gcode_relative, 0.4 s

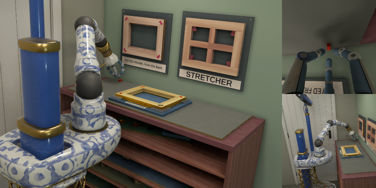R 622 336 54, 51 -15 -85, 65 71 27, 26, tips 0 -21 147, 18 11 147, -18 11 147. Base. Camera -775 -881 519, 77 57 -30, 61 -79 6

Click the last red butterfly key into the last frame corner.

G91 G1 X9.3 Y-2.8 Z-17.6 A0.0 B0.0 C0.5 S19.2
M100 (thumb) 0.0 4.8 -0.1
M100 (index) -4.1 -2.6 -1.0
M100 (middle) 3.5 -1.6 -0.9
